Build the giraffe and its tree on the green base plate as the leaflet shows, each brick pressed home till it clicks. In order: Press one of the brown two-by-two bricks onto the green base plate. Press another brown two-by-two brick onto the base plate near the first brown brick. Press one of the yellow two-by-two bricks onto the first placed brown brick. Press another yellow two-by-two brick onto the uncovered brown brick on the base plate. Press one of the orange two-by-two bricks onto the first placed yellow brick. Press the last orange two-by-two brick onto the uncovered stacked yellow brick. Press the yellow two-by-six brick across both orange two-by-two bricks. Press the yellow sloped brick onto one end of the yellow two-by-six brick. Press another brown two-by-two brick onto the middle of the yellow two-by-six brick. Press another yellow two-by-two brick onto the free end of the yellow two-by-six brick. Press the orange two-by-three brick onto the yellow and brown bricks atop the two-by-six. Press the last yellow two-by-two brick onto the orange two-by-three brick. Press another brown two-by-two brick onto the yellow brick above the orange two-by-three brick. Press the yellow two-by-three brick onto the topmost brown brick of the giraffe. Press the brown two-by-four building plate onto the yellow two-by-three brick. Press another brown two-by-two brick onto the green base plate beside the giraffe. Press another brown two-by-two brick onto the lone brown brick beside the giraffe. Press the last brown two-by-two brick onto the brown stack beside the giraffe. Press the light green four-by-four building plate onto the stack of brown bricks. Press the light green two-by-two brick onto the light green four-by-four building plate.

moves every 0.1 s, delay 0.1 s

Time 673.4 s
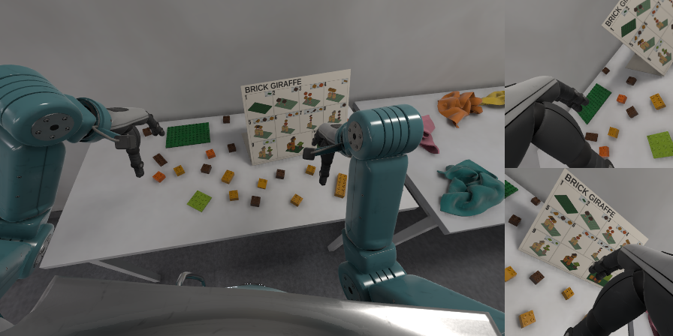C554 R539595326500600500508500600096t515488623i521606624m504606625e552604261 L440584325500600500492500400096t515512623i521394624m504394625e394587274 E504554

hold
B502501495
B508504483
B516507467
B523509452
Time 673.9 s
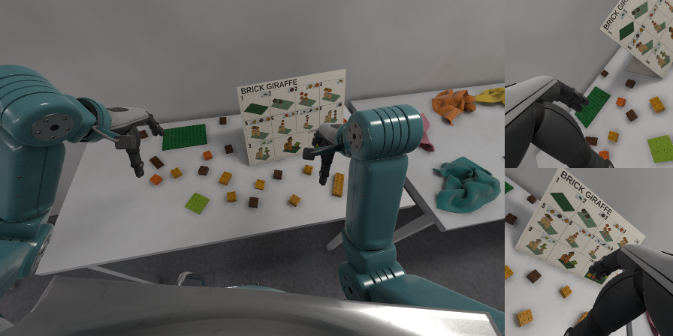C554 R539595326500600500508500600096t515488623i521606624m504606625e551604261 L440584325500600500492500400096t515512623i521394624m504394625e394587273 E504554

B529511441
B532513434
B532513432
B531512435
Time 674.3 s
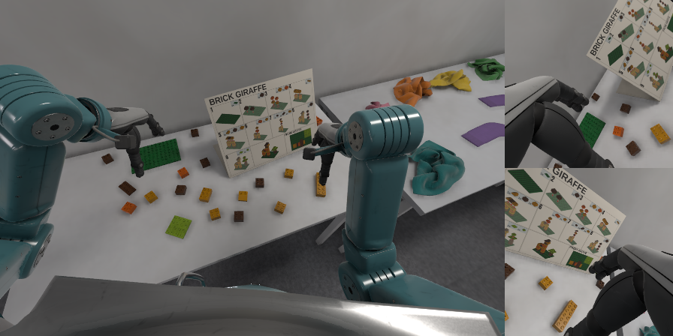C554 R539595326500600500508500600096t515488623i521606624m504606625e551604260 L440584325500600500492500400096t515512623i521394624m504394625e394587270 E504554

B528511442
B522509453
B515506468
B507503484
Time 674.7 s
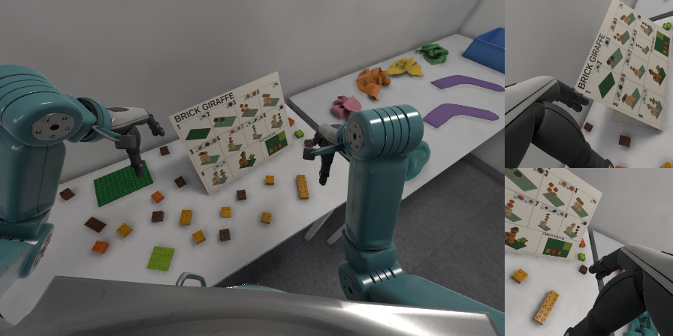C554 R539595326500600500508500600096t515488623i521606624m504606625e551604260 L440584325500600500492500400096t515512623i521394624m504394625e394587272 E504554

hold
hold
hold
hold
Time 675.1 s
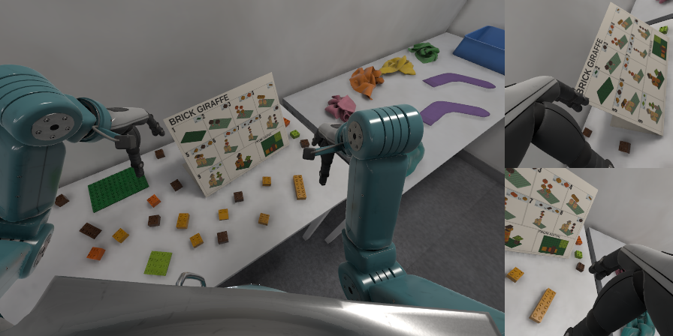C554 R539595326500600500508500600096t515488623i521606624m504606625e552604261 L440584325500600500492500400096t515512623i521394624m504394625e394587275 E504554

hold
hold
hold
R500504500e499504500 L500504500e499502500
R500512500e497511500 L500512501e496508501
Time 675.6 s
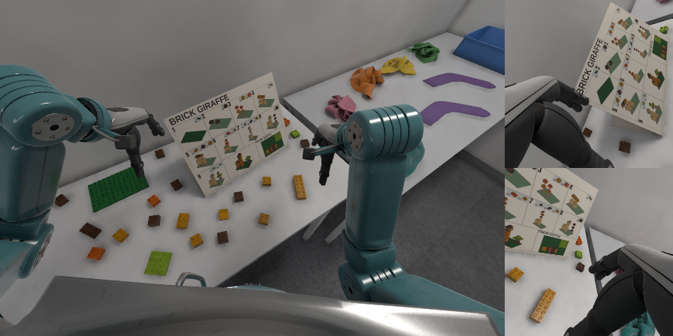C554 R539595326500600500508500600096t515488623i521606624m504606625e552603261 L440584325500600500492500400096t515512623i521394624m504394625e394587274 E504554

R500520500e495520500 L500520500e495515502
R500524501e494524500 L500524500e495519502
R500523501e491524500 L500523501e493518502
R500518500e490521502 L500518502e487509505
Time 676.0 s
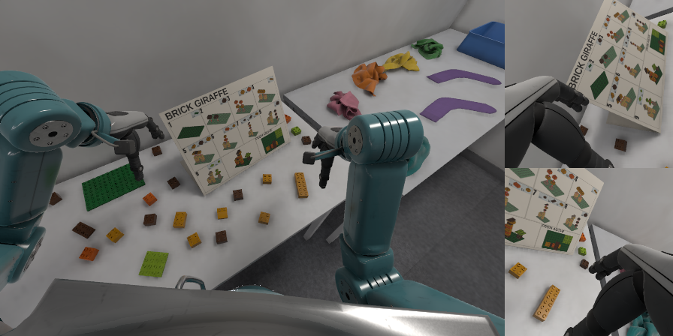C554 R538596324500600500508500600096t515488623i521606624m504606625e550603258 L440585323500600500492500400096t515512623i521394624m504394625e392585272 E504554

R500510499e491513502 L500511501e488501505
L500504500499500500500
hold
hold
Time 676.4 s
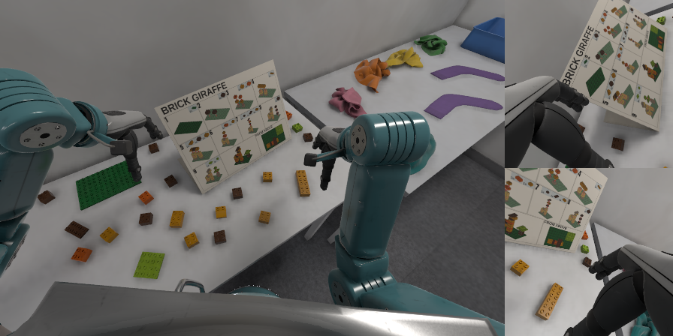C554 R538595322500600500508500600096t515488623i521606624m504606625e546604258 L440584322500600499492499400096t515512623i521394624m504394625e388582273 E504554

hold
hold
E502499
E517495
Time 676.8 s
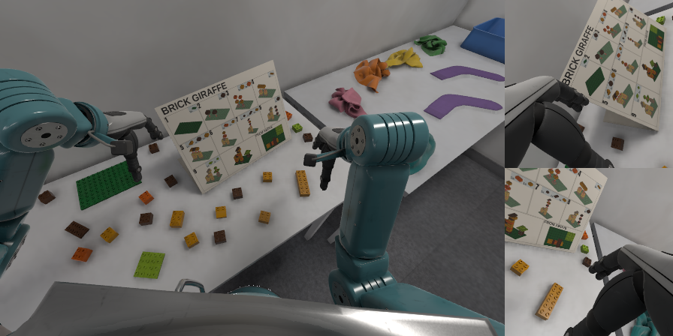C554 R538595323500600500508500600096t515488623i521606624m504606625e546604257 L440584322500600499492499400096t515512623i521394624m504394625e388582273 E504554

E545488
E579479
E608471
E627465
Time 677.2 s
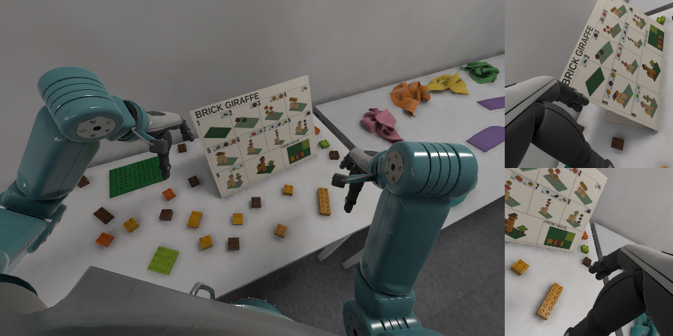C551 R557596311500600500529500596096t515488623i521606624m504606625e550605245 L460585331500600499470499404096t515512623i521394624m504394625e399583294 E516551

E632464
E621467
E597474
E562483
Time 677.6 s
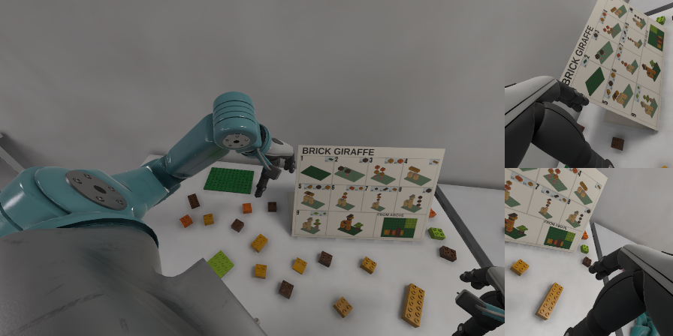C542 R589599265500600500575500566096t515488623i521606624m504606625e549608213 L518588333499600500425499434096t515512623i521394624m504394625e446586334 E548542

hold
hold
hold
hold
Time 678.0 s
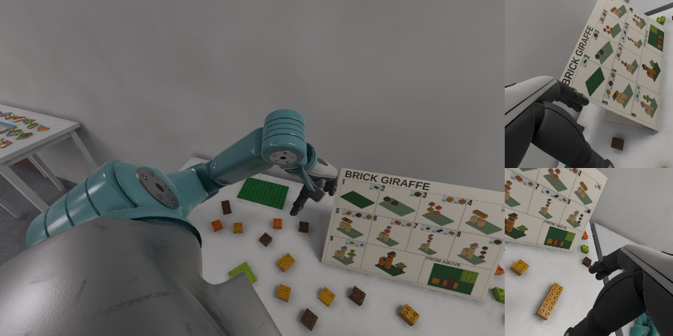C540 R593600250500600500584500554096t515488623i521606624m504606625e546609204 L533589328499600500416499446096t515512623i521394624m504394625e463587340 E557540

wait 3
B500500505
B501502514
B503504525
B505506536
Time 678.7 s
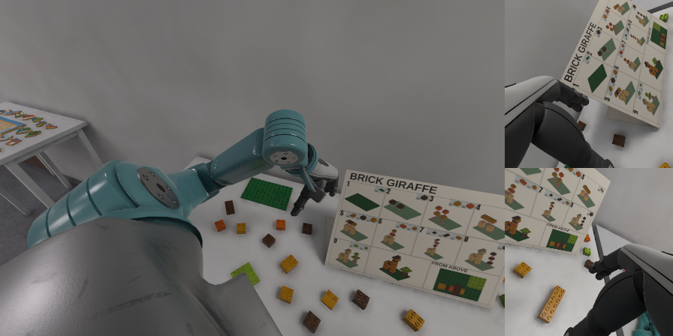C540 R593600250500600500585500553096t515488623i521606624m504606625e546609204 L534589328499600500415499447096t515512623i521394624m504394625e464587340 E557540

B506507547
B507508556
B507509563
B508511569
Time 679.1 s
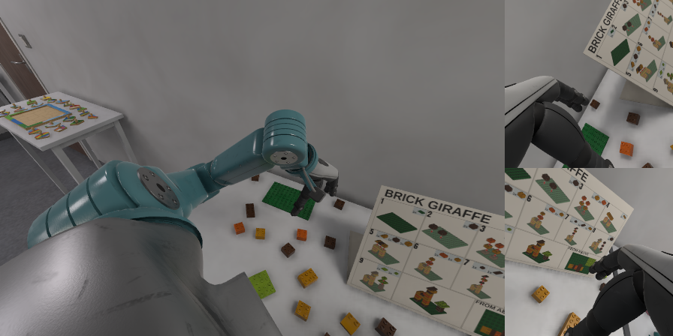C540 R593600250500600500585500553096t515488623i521606624m504606625e545609202 L534589328499600500415499447096t515512623i521394624m504394625e466587340 E557540

B508512573
B509512576
B509511577
L500500500 B508511577
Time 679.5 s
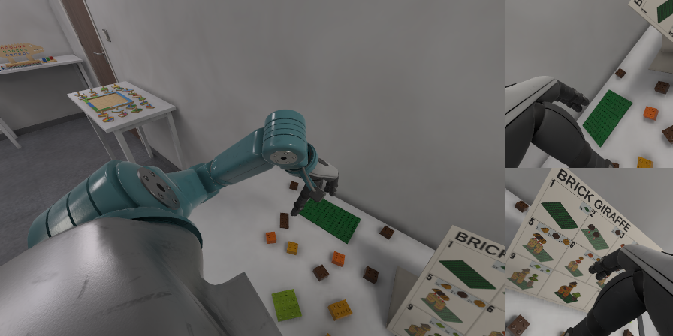C540 R593600250500600500585500553096t515488623i521606624m504606625e545609202 L534589328499600500415499447096t515512623i521394624m504394625e466587340 E557540

B508511574
B508511570
B508510564
B507509557
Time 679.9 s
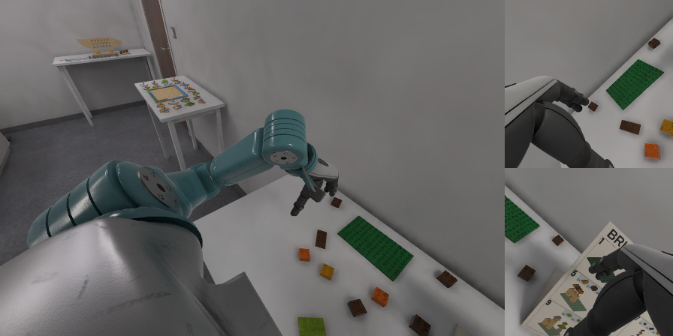C540 R593600250500600500585500553096t515488623i521606624m504606625e546609204 L534589328499600500415499447096t515512623i521394624m504394625e463587340 E557540

B505507548
B504506538
B503504527
B502502516
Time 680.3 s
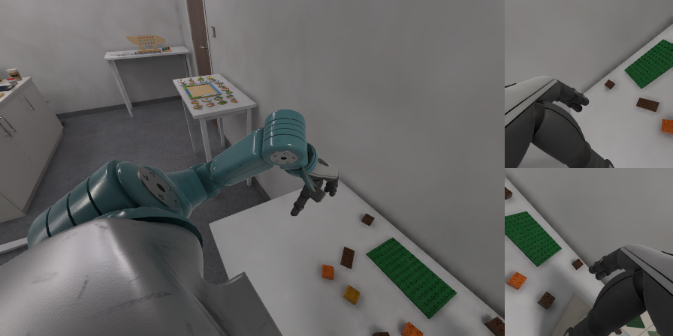C540 R593600250500600500585500553096t515488623i521606624m504606625e546609203 L534589328499600500415499447096t515512623i521394624m504394625e464587340 E557540

hold
hold
hold
hold
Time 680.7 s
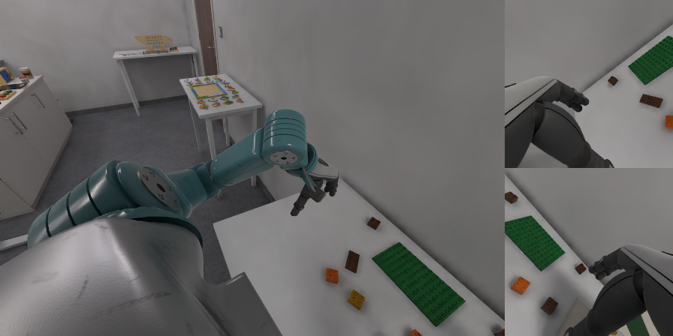C540 R593600250500600500585500553096t515488623i521606624m504606625e546609204 L534589328499600500415499447096t515512623i521394624m504394625e463587340 E557540

hold
R500504500e499504501 L500504500e499502501
R500512500e498511503 L501511501e497503507
R500520500e496519505 L502521502499500501500e496508510
R501525501499500501500e496523505 L503528502499500502500e498517507
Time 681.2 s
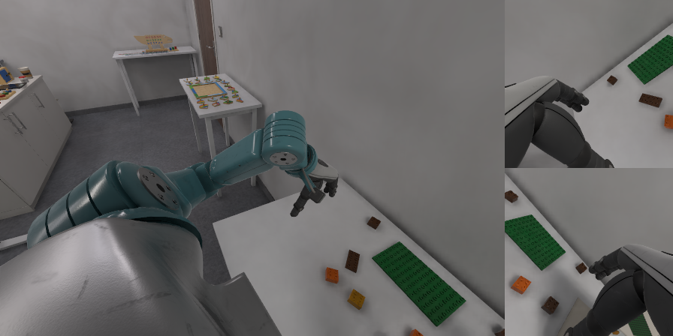C540 R593600250500600500585500553096t515488623i521606624m504606625e545609204 L534589328499600500415499447096t515512623i521394624m504394625e462586341 E557540

R502527501e498523503 L503529502499500502500e500522502
R502524501499500501500e501522503 L502524501499500501500e503522502
R501515500e503516503 L501515501e503516502
hold
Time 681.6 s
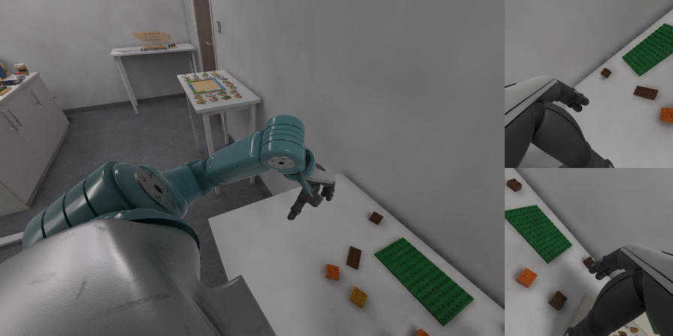C540 R591602248499600499585502553096t515488623i521606624m504606625e541610204 L532592327497600498415496447096t515512623i521394624m504394625e459584341 E557540

L500500500
hold
hold
hold
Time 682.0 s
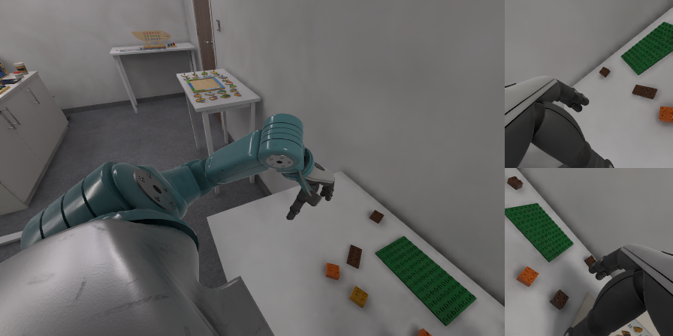C540 R590601248499600499585502553096t515488623i521606624m504606625e542610204 L532591327497600498415496447096t515512623i521394624m504394625e459584341 E557540

R500501500 E498500
E483501
E455502
E421503
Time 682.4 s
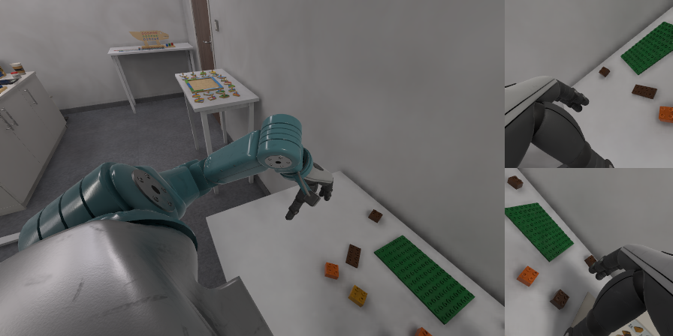C540 R590602249499600499584502555096t515488623i521606624m504606625e542610205 L530591328497600498416496445096t515512623i521394624m504394625e457584340 E556540

E391504
E371505
E365505
E374504
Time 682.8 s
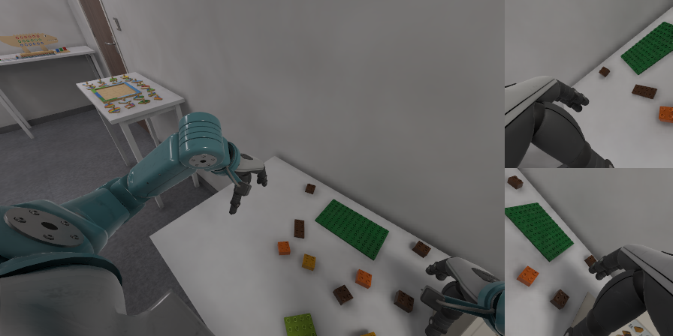C541 R574601285499600498555502584096t515488623i521606624m504606625e548609225 L488591333498600497445496417096t515512623i521394624m504394625e416584316 E533541

E397504
E431502
hold
hold
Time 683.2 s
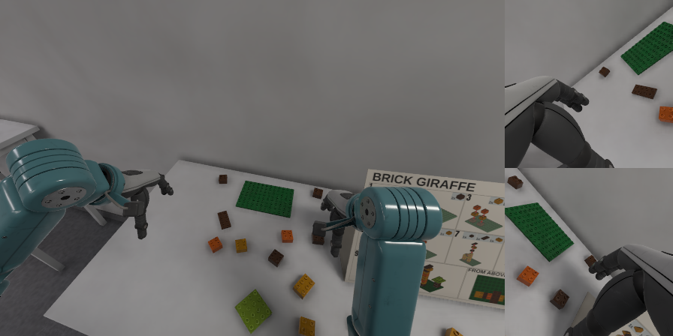C542 R542601314500600498513502599096t515488623i521606624m504606625e545609248 L444590319500600496487496401096t515512623i521394624m504394625e387584272 E507542

hold
hold
hold
hold
R500502502
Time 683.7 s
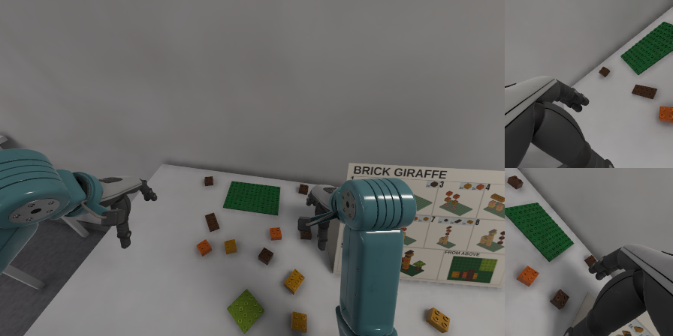C542 R535601317500600498505502600096t515488623i521606624m504606625e543609252 L436590315500600496495496400096t515512623i521394624m504394625e384584263 E502542

R502512510t500506501i500494501m500494500e513503498
R504525519500501500500t500511501i500489501m500488500e528505497
R505537526501501501500t500511501i500488501m500488500e539505496
R505543527502501501500t500512500i500488500m500488500e542504496
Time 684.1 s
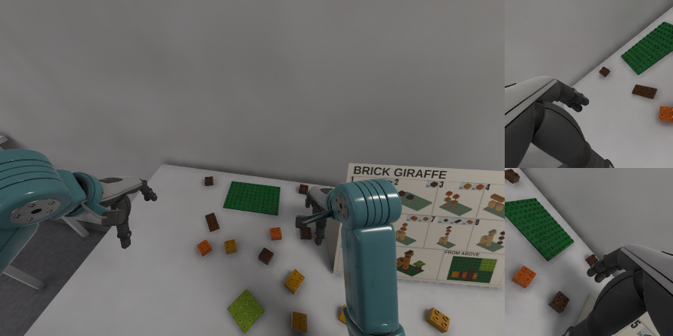C542 R536608323500600498506502600086t515496624i521597626m504598625e548610252 L436591315500600496495496400096t515512623i521394624m504394625e383584263 E502542

R504540523t500505500i500498500m500498500e539501497
R503531516501501501500t500509500i500495500m500497500e531498500
R502516509t500503500i500499500m500498500e518498500
R500506503t500504500i500496500m500495500e507499499
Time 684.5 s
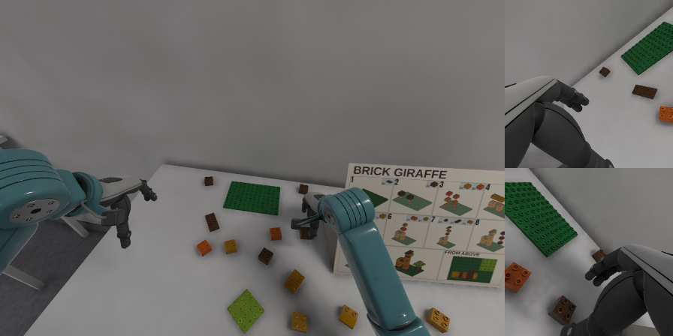C542 R538623331500600499507501600069t515506624i521589626m504591625e564610251 L436590315500600496495496400096t515512623i521394624m504394625e383584263 E502542

R499501500501500500500i500497500m500495500
R500500500t500508500i500495500m500498500
Rt501520498i500488499m500494499
R500509500t500503500i500497500m500495500e506501498
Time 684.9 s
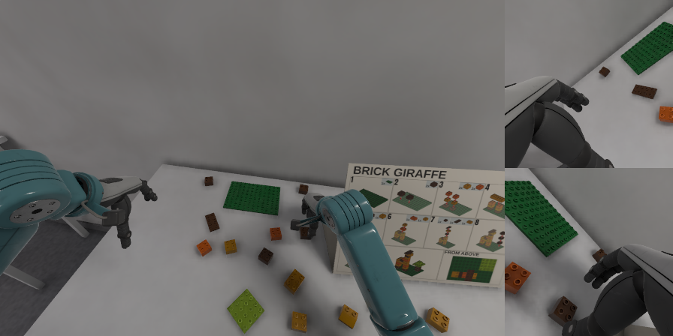C542 R538623332500600500507500600059t515511624i521584626m504587625e565610251 L436591315500600496495496400096t515512623i521394624m504394625e383584263 E502542

R499526499t500503500i500494500m500490500e517500493
R500533499t499504500i500492500m500488500e519500491
R501526499t500510500i500488500m500488500e511500492
R500516499t500510500i500488500m500488500
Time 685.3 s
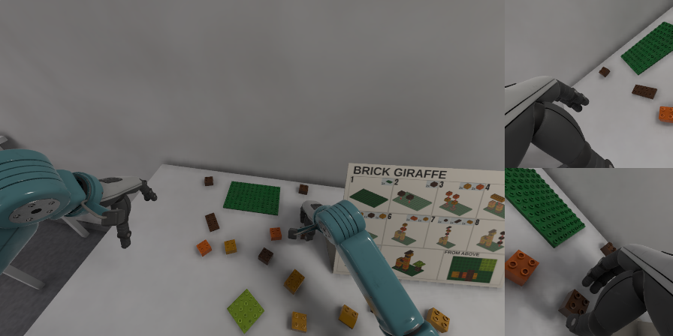C542 R538632332500600500507500600043t515518624i521576626m504576625e570610249 L436591315500600496495496400096t515512623i521394624m504394625e383584263 E502542

Rt500509500i500489500m500488500
R500502500t500500499i500498500m500499500
Rt501514496i500492497m500498498
Rt503527491i499485494m500494496
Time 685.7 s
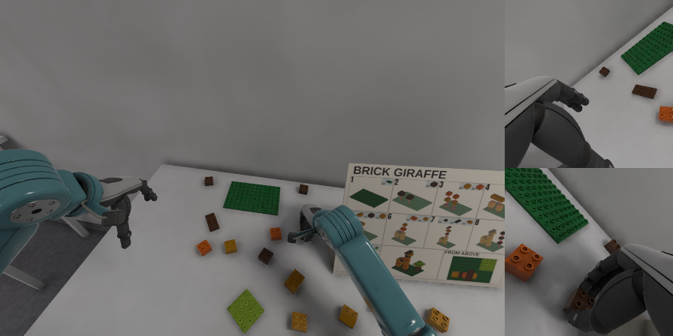C542 R538636332500600500507500600029t515524624i521567626m504568626e571610247 L436591315500600496495496400096t515512623i521394624m504394625e383584263 E502542

Rt503532488i499481493m500491496
hold
Rt503532488i499479493m501490497
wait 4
R500495500
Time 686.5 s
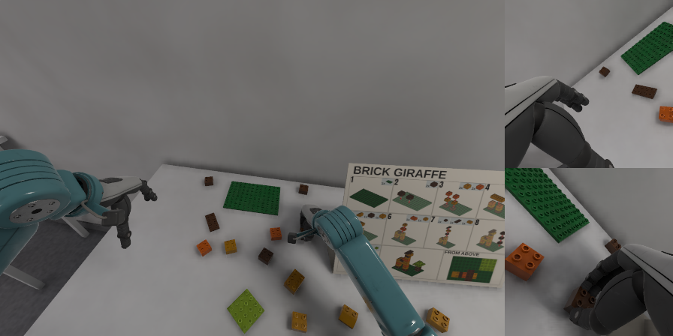C542 R538636331500600500507500600026t515527624i520567625m505568625e571610247 L436591315500600496495496400096t515512623i521394624m504394625e384584263 E502542

R500489500
R500482500
R498479503
R492482514500501500500e495493522
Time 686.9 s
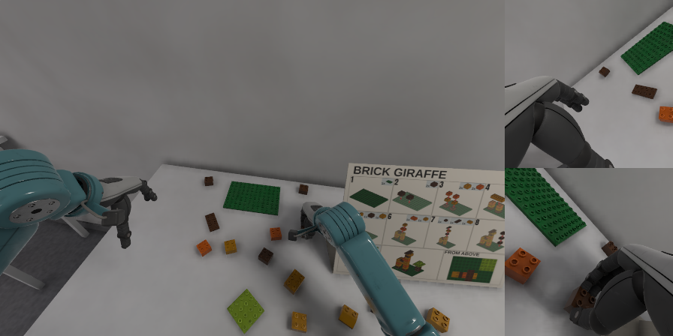C542 R538632331500600500507500600026t515527624i520567625m505568625e571610248 L436591315500600496495496400096t515512623i521394624m504394625e383584263 E502542

R485486527500502500500e497487534
R479490538500503500500e498479545
R476492545500503500500e497472550
R475495548500503501500e491468549
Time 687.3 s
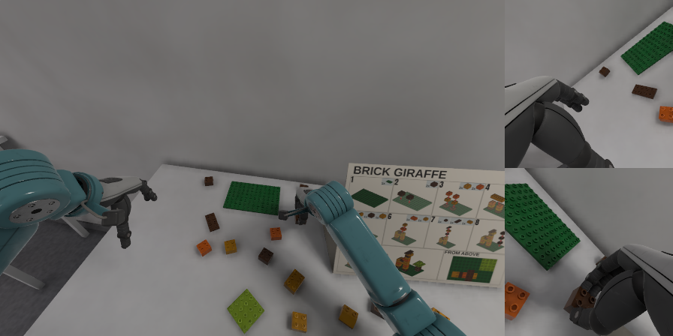C542 R534626339500600500509500600026t515527624i520567625m505568625e570605262 L436591315500600496495496400096t515512623i521394624m504394625e384584263 E502542

R475498549500504501500e479470542
R474502549501504500500e467473535
R474505547501503500500e462472529
R478507539501502501500e467472524
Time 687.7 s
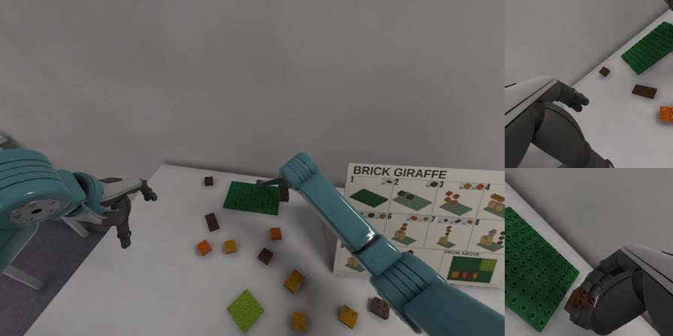C542 R523624359500600499514501599026t515527624i520567625m505568625e561592280 L436591315500600496495496400096t515512623i521394624m504394625e383584263 E502542

R484507528501502501500e478474519
R491506515e489484511
Re497495504
hold
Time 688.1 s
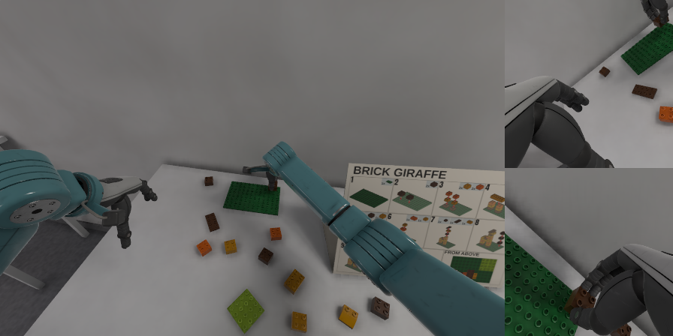C542 R515627374499600500518501598026t515527624i520567625m505568625e551581289 L437591315500600496495496400096t515512623i521394624m504394625e384584263 E502542

hold
hold
R500506501500501500500
R500512501500502500500e501497502
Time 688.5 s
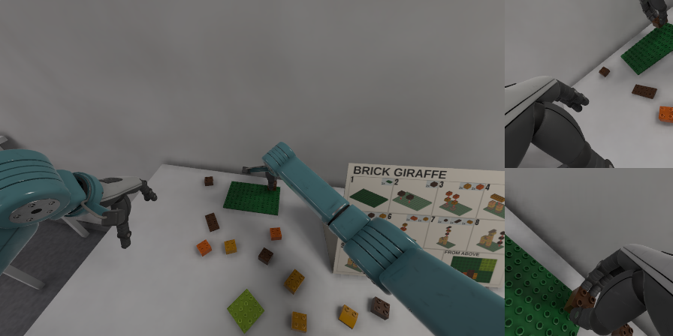C542 R515627374499600500518500598026t515527624i520567625m505568625e552582289 L436591315500600496495496400096t515512623i521394624m504394625e383584263 E502542

R500513500e502497502
R501510500e503498502
R500508500e501499501
R500506500e501499501
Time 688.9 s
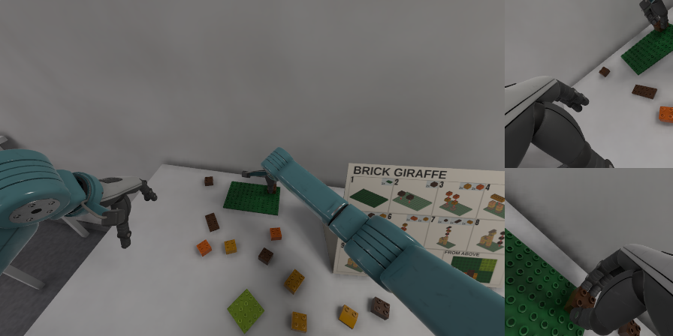C542 R515632375499600500520500598026t515527624i520567625m505568625e552581289 L436591315500600496495496400096t515512623i521394624m504394625e383584263 E502542

R500506500e501500500
R501508499e500501499
R502510499
R502512498
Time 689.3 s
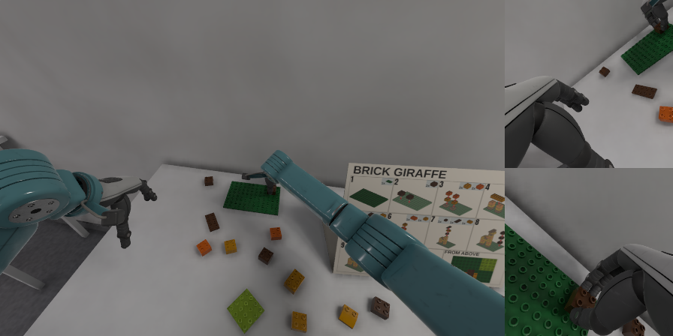C542 R515634375499600501519499598026t515527624i520567625m505568625e552580290 L436590315500600496495496400096t515512623i521394624m504394625e384584263 E502542

R502510498
hold
hold
R501504499t501516496i500489497m500495499 L511495504500506500500t500495501i500505501m500506500e501494512
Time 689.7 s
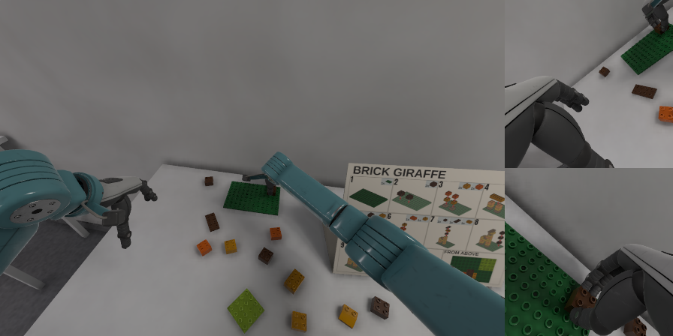C542 R515635375499600501519499598026t515527624i520567625m505568625e552581290 L437591315500600496495496400096t515512623i521394624m504394625e384584263 E502542

R500500500t501500500i500499500m500499500 L523491506500512500500t500489501i500511501m500511500e503488522
R500499501t500499500i500501500m500501500 L533491503499516500500t500489501i500512501m500512500e505485526
R500498500t500499500i500502500m500502500 L540493496500518499500t500487500i500512500m500512500e507484525
R500497499t500499500i500502500m500503500 L543496490500519499500t500494500i500503500m500502500e508485523
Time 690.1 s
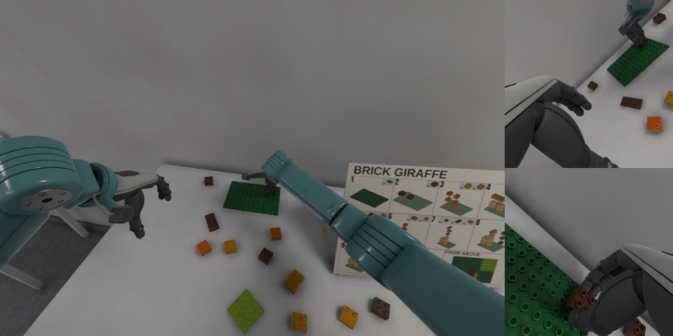C542 R515634375499600500520500598030t515524624i520568626m504569625e552580289 L447587315499600496478496403080t515501624i521406626m504405625e385580270 E502542

R500495500t500498500i500502500m500503500 L543498488500520499500t500491500i500505500m500503500e511488522
R500487500t500492500i500508500m500508500 L542499486500520499500t500497500i500501500m500502500e517495521
R500478499t500487500i500513500m500513500 L541500485500520499500t500496500i500504500m500505500
R499470496500496500500t500487500i501513500m500512500 L541501484500519499500t500499500i500503500m500505500
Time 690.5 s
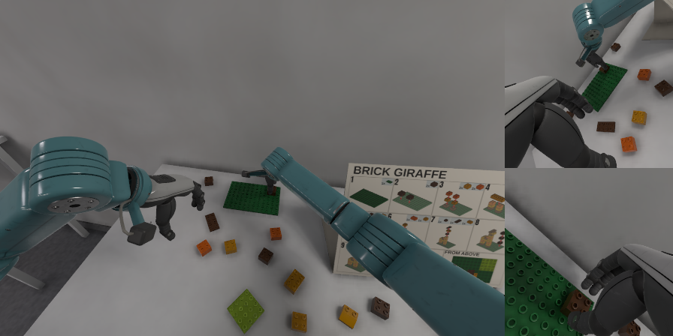C542 R515631375499600500519500598036t515522624i520572626m504573625e553580290 L462587311498600496454496411067t515493624i521411626m504409625e390575280 E502542

R498464492500492500500 L541502484500519499500t500494500i500503500m500502500
R501457485500488500500 L541503483500520499500t501482499i500510500m500505500
R506452478500486500500 L540504482499520499500t500497500i500502500m500502500
R513454471500485499500i500501500e537497498 L540504482500519499500t499505500i500499500m500501500
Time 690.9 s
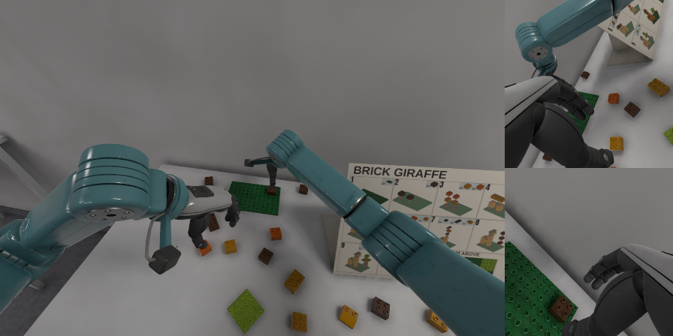C542 R515614370499600501507499600061t515509624i521584626m504585625e560579290 L482588302498600497428497431050t516482624i521419626m504415625e402578287 E502542

R518459466500485499500 L540505482500519499500t499510500
R523464463499485500500 L539507481500519500500
R526469460499486500500 L539508481500520499500
R529474459499486500500 L538508481500520499500
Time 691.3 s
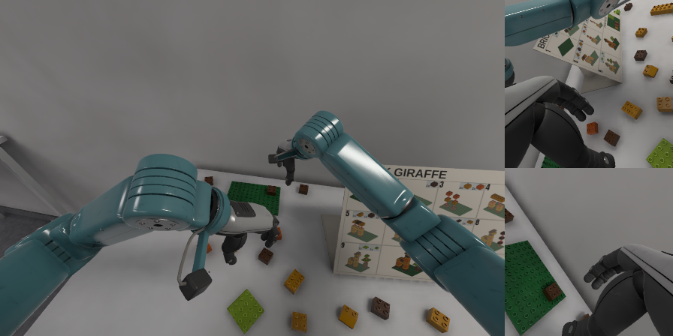C542 R523597356499600501485499599062t515508624i521585626m504585625e576578288 L498590294498600497411497454060t515491624i521416626m504415625e416580292 E502542

R532479458499485500500 L538510480500519499500
R534483457498485500500 L535510481500518499500
R533486459499486500500 L523507487500512499500
R521492474499491500500 L509503495
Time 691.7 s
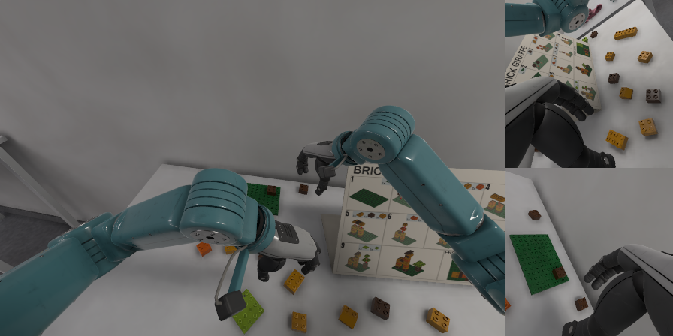C542 R536588338499600501465499594062t515508624i521585626m504585625e593579279 L513594286498600498402497479061t515491624i521415626m504415625e428582294 E502542

R507498490
hold
L499500501500500500500
hold
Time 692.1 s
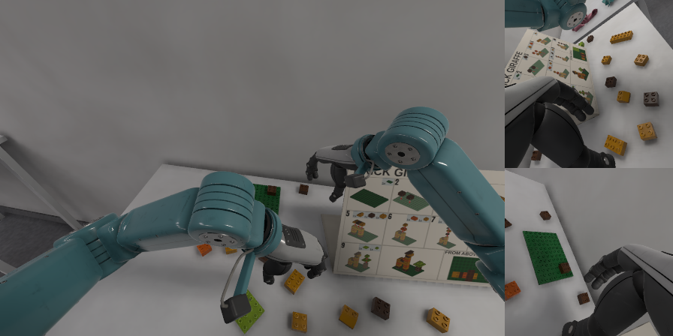C542 R540587333499600501460499592062t515508624i521585626m504585625e599578275 L515594286498600498402498481061t515491624i521415626m504415625e430582294 E502542

hold
hold
Le494490506
Le489479512
Le488473514
